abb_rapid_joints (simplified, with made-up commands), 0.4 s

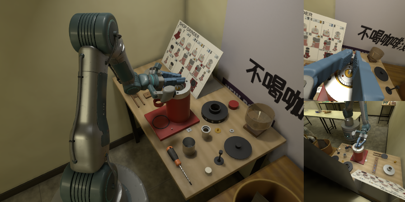R joints -61 38 121 -113 62 -21, 485 410 256, 95 4 -32, 4 -100 1, 7. Torso joints 201. Base. Camera 163 -330 980, 15 67 -73, 94 -32 -10
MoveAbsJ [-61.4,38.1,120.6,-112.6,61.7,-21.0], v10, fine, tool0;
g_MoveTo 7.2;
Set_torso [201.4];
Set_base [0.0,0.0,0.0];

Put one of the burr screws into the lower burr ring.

MoveAbsJ [-60.8,39.7,120.8,-113.8,62.3,-19.3], v40, fine, tool0;
g_MoveTo 6.2;
